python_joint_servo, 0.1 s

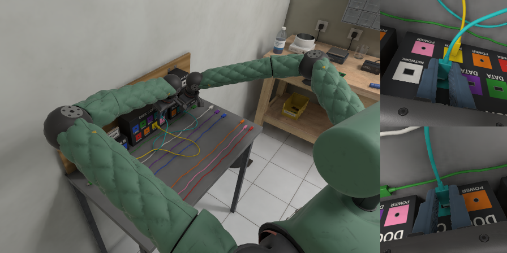R joints 101 30 -114 86 -91 56 -143, 943 -100 46, 31 12 -94, -37 93 0, 16. L joints 105 26 -111 93 -98 74 -90, 886 55 104, 32 13 -94, -36 93 0, 16. Torso joints 587. Camera -11 442 875, 64 -40 -65, -50 -86 3
right.servo_j([1.760, 0.521, -1.986, 1.505, -1.595, 0.986, -2.504])
right.gripper.move(0.016)
left.servo_j([1.827, 0.448, -1.945, 1.625, -1.717, 1.285, -1.569])
left.gripper.move(0.016)
torso.move(0.587)

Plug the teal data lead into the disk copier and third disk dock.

right.servo_j([1.749, 0.507, -1.981, 1.474, -1.608, 0.961, -2.505])
right.gripper.move(0.000)
left.servo_j([1.823, 0.447, -1.947, 1.607, -1.734, 1.274, -1.578])
left.gripper.move(0.000)
